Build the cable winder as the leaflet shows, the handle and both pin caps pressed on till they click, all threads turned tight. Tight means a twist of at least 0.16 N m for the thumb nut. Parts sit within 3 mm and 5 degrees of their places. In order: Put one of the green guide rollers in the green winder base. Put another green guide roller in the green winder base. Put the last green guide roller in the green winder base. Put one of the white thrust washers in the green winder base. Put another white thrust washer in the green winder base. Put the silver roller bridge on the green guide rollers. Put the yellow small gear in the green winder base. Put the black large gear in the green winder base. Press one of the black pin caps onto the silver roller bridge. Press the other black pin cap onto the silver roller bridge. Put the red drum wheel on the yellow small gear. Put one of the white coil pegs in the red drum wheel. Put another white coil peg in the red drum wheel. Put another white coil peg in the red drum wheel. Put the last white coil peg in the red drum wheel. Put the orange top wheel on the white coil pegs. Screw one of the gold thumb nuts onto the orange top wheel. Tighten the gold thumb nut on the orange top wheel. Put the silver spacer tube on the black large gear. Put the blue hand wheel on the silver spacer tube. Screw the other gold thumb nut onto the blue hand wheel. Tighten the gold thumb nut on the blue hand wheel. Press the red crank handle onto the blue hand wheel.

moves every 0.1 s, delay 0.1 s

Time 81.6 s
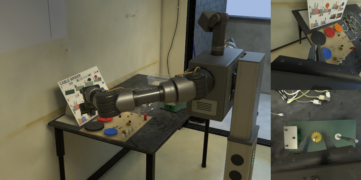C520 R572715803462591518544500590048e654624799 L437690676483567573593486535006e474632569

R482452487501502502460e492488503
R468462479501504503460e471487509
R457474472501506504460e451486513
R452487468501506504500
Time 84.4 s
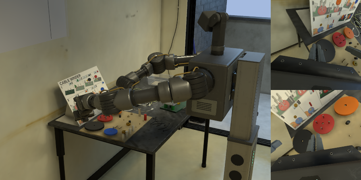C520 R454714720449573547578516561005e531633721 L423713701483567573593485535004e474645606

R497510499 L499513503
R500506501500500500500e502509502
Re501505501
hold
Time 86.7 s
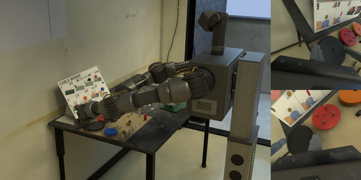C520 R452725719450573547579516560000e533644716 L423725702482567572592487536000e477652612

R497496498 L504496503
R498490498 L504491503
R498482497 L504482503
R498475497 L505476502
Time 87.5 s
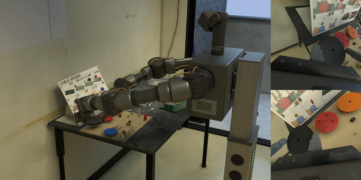C520 R453713719450573547579515560000e531636721 L424713702481568571592487537000e474645606

R522476502499489501500e507474543 L535476497501490499500
R527480503499487501500e510474546 L542479497501489499500
R531483503499485500500 L546483496501488499500
R531483503499485500500 L548483496501487499500
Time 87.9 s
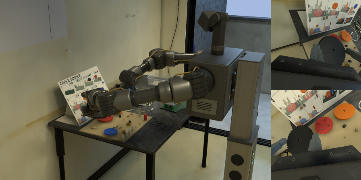C520 R461704720444572541570515569000e533626735 L434704700472568568587487548000e473642595

R531484503499485501500 L548484497501487499500
R530484502498485501500 L547484497501488499500
R528485501498486501500 L544484498501489499500
R524486500499488500500 L539486498501490499500
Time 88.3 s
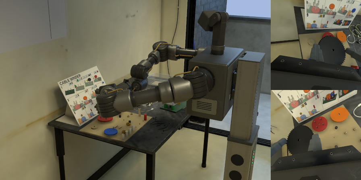C520 R473698723438572530556515581000e540620752 L451698698460568562576487564000e472642592

R517490499499491500500 L528489500501493499500
R510493498499494501500 L519493501501496499500
R504496497498496501500 L510496502501498500500
hold
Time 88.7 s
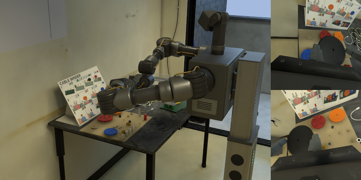C520 R481694724435572522546515588000e545616761 L462694696453568556568487572000e472640597

L504499503
L503499503501501499500
hold
R499499496
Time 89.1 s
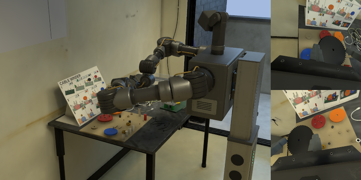C520 R481694724435573521545515588000e546616762 L462694696452567556568488573000e472640598

hold
B500500498
B500500491
B500500481
B500500470
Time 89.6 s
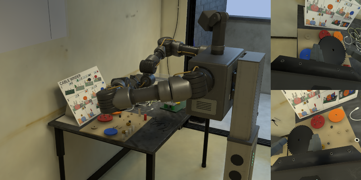C520 R483694727435573522547515587000e549616763 L463694700453567557569488571000e471640601

R500499498 L505499505 B500500460
R500499498 B500500450
R500499498 B500500442
L504498504 B500500435
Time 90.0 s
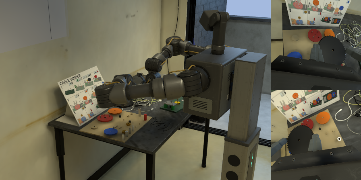C520 R496694743439573531558515580000e566616771 L473694719462568563578488561000e467640620

R499499498 B500500429
B500500423
R499499498499500501500 L505499503 B500500420
R499499497 B500500416
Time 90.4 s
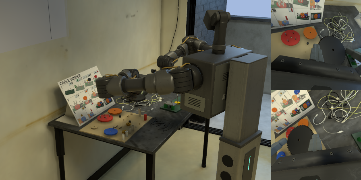C520 R521694766447573544575515565000e595616778 L493694748476568570590488542000e466640652

B500500417
B500500415
B500500416
B500500420
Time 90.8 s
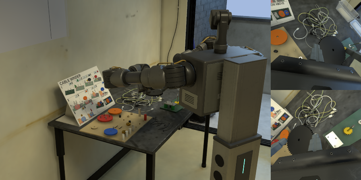C520 R553694784459573555588515545000e627616777 L522694773494568573597488520000e472640687

B500500424
B500500429
B500500436
B500500443
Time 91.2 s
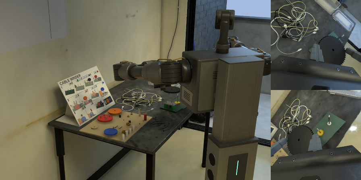C520 R580694792470573562595515528000e649616773 L547694787507568573599488501000e481640709

B500500451
R495499498500499501500 L503498499 B500500461
B500500471
B500500481
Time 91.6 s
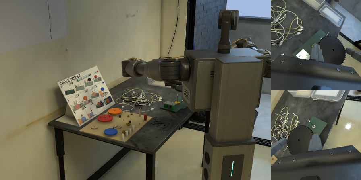C520 R600694795479573565598515515000e667616766 L567694794517568572599488488000e492640727

L503499499 B500500492
R494499499 L502499499
hold
hold
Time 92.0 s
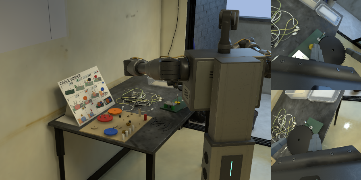C520 R603694795480573566598515513000e671616764 L570694795519568571598488486000e495640730

hold
hold
R497499502500500501500 L505499504500502498500
R496499507500502501500 L504499510500504498500
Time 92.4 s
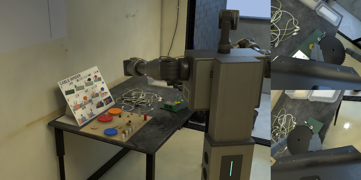C520 R603694795480573566598515513000e671616764 L570694795519568571598488486000e494640730

R495499516500504501500 L503499522500506499500
R494499524500507502500 L503499532500508499500
R495499530500509502500 L503499540500510499500
R495499533501510501500 L504499544500511499500
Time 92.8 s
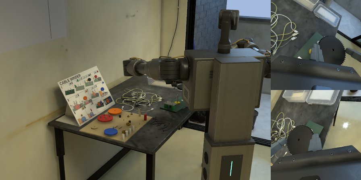C520 R603694803486573567599515504000e668617764 L569694806525568569597487477000e495640730

R494502533501510501500 L504501544501512499500
R494505529500509501500 L504504540501511499500
R494509522500507501500 L504509530500509498500
R495512514500504501500 L505511519500506499500
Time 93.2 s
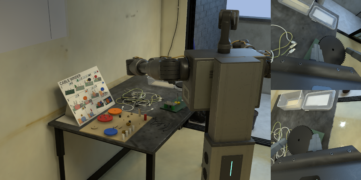C520 R602696814494573568599515493000e663619763 L569695821533568566593487466000e499640733

R496513507 L505513508
R497510502 L505510502
R497506500 L505507499
hold
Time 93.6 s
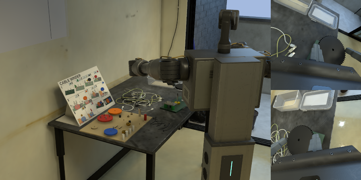C520 R602701817496573568598515490000e660623763 L569700824535568565592487463000e502642734

hold
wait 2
R497501500 L505501499
R497504500 L505503500
R497506500 L505505500
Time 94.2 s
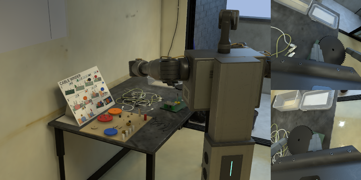C520 R602701817496573568598515490000e660623763 L569701824535568565592487463000e502642734

R497507500 L505507499
R497510499 L505511498
R497516499 L505517498
R496526499 L505528498499504497500
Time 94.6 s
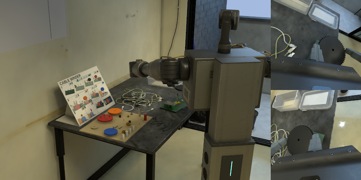C520 R602705816496573569598515490000e660626763 L569704824535567565592487463000e503645734

R496529502e493515497 L504530501498506495500
R496525500 L504525499498507493500
R496519500 L504519500499507493500
R496518500 L504519500499508493500
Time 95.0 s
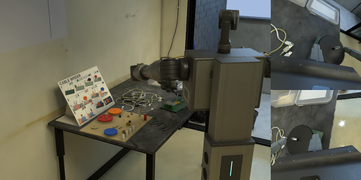C520 R602715817496573568598515490000e659632762 L569715825544566561588480457000e505651733

R496519500 L505519500498508493500
R496518500 L504519500498508493500
R496516500 L504518499499507493500
R496514500 L504515500
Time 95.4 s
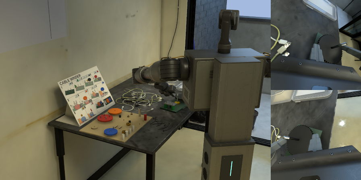C520 R602721817496573568598515490000e658635761 L570721825554563555582473450000e507654732

R496511500 L504511499
L504506500
hold
hold
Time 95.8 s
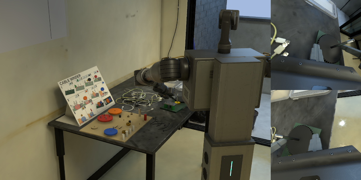C520 R602725817496573568598515490000e657639761 L570725825557562554581471448000e510657732

hold
R500500499 L500500500
R504500498 L496499501
L496494501
R503498499 L497486501
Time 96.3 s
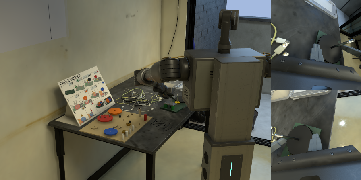C520 R603725816495573568598516490000e659638761 L569725825557562554580471448000e510657732

R500492500 L500472500
R500484500 L499461500
R501470500 L499450499
R502457499 L498447496499500500500
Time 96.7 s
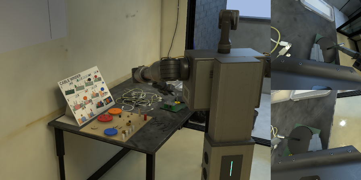C520 R603721816495573568598516490000e660635762 L568714825557562554580471448000e504649733

R503447500e508464505 L488454483497496503500
R507446499499501500526 L477466470495491506500
R526461496498502499500 L468479459493488507500
R546480493496503498500 L465486455492487508500e463478480
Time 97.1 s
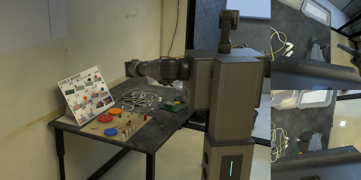C520 R605702816495573568598516490009e666622763 L563697818550567555585473456000e490640728

R561495491495503498500 L464490453492487508500e466476480
R565500491495503499500 L466489453492487509500e472477482
R564501491495503499500 L465490452491487509500
R562501490495503499500 L464489452491487509500
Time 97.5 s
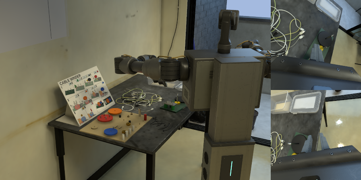C520 R625699813498576564598514486026e681619763 L551693802535575556593478472000e481633722

R562501490495503499500e553492488 L463490452492486509500
R563501490495503499500 L464490452492486509500
R563501491495503499500 L465489451491486509500
R563501491495503498500 L465489451491487509500e493464492
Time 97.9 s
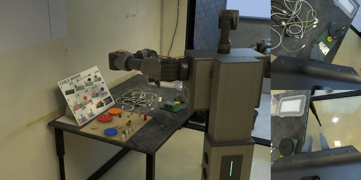C520 R652699810502581559598511481026e707616757 L536688781514585552599488493000e473623715

R562501491495503498500 L467490455492487508500e494456492
R562500490495503499500 L470491460493489507500e498456493
R563501490495504499500 L477493470494491506500e499467495
R563501490495504499500 L485496480495494504500e502478498
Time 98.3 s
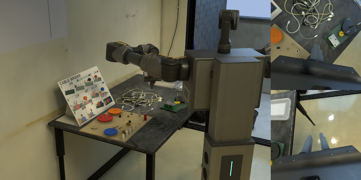C520 R676700806506584553597508476026e726615747 L524684764498589545600498510000e471608712

R562501491495503499500 L493499490
R562501491495503499500
R562500491495503498500
R561500490495503498500
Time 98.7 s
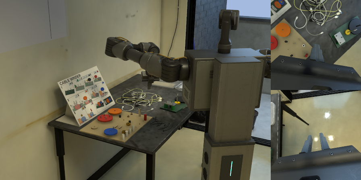C520 R700700803509588547596505472026e741616734 L521684760494591542599500513000e471605711

R558500491495503499500e523498473
R552500492496503499500
R539500494497502499500
R525500496
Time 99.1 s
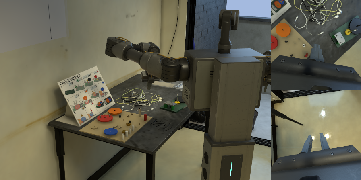C520 R722700800513590542595502468026e749615725 L521684760494591542599500513000e471605711

R511500498
hold
R500500500
hold
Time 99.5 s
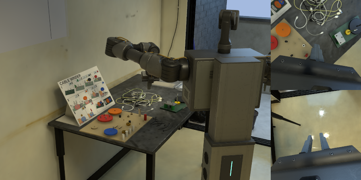C520 R727700799513590541595501468026e750616723 L521684760494591542599500513000e471605711

hold
hold
hold
R501500499
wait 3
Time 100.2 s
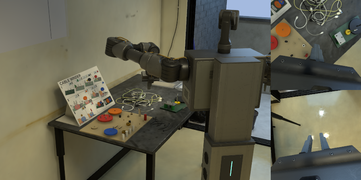C520 R727700799513590541595501467026e750616723 L521684760494591542599500513000e471605711

hold
B500500507
B499500520
R498499501 L499500500 B499500537
L497500499 B498500550
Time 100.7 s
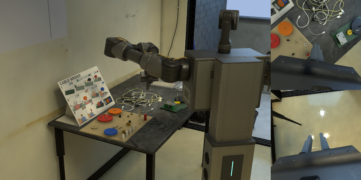C520 R722701803512590541596501471026e748616726 L517684757492591541599501517000e470605708

B498500561
R498499500 B497500570
B498500574
R499500500 L500499499 B498500575
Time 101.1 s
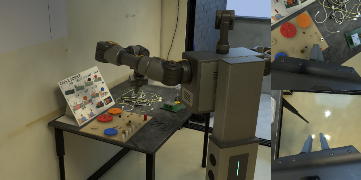C520 R690700820504590542599501489026e732616748 L498684737485591539594500535000e461605682

B498500574
B497500570
B497500562
B498500550
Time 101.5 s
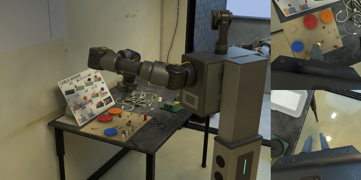C520 R651700831495590542600501510026e707616770 L481684710477591535585500553000e456605649

R502500500 B499500536
R503501501 L501500502 B500500521
B500500509
R503500500 L502500502 B499500507
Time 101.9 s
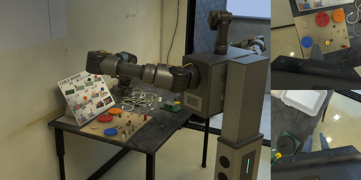C520 R634700834492590542598501519026e692616780 L475684698474591533579500561000e456605631

B497500515
B496500526
R497498499 L498500498 B495500536
L498501498 B493500545
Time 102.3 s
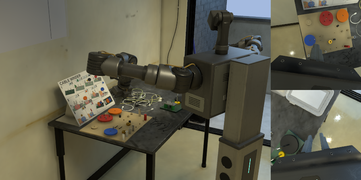C520 R623700834488590541597501525026e684616784 L473683688472591531575501566000e458605619

B492500553
R500500499 B491500561
R500500499 L501499498 B490499568
R499500499 B489499574
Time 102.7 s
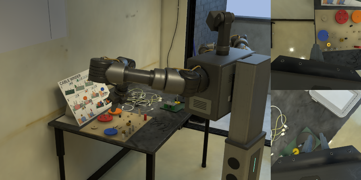C520 R592700831482590538591501541026e660616791 L469684661467591526563500578000e466605591

B488499578
B488499581
R500499500 L500499500 B487499584
B487499585
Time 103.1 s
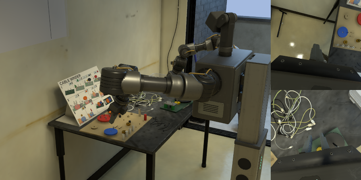C520 R551700817473590533579501561026e627616795 L472684623462591518543500590000e485605555

L500500499500499500500 B487499585
B488499584
R500500500 B488499581
B489499579
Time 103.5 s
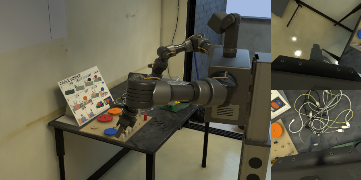C520 R518700797467590527564501577026e601616792 L482684591459591509522500598000e506605530

B489499574
L500499501 B490499569
R501500500 B491499561
B492499554
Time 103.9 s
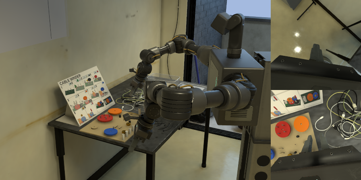C520 R491700771462590519547501588026e572616783 L498684562458591500501500600000e535605507

B493499546
R501500501 L500500501 B494500537
R501500502 B496500528
B497500519
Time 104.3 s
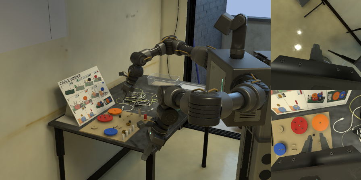C520 R476700751460590514534501594026e552616773 L512684545458591495488500599000e559605494

L499500501 B499500509
R500500501 L499500502500501500500
hold
hold
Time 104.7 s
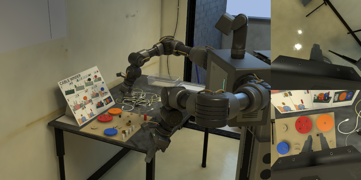C520 R475700749460590513533501594026e550616772 L513684544458591494487500599000e562605493

hold
R500504500
R500510501500501500500
R499519501500502500500
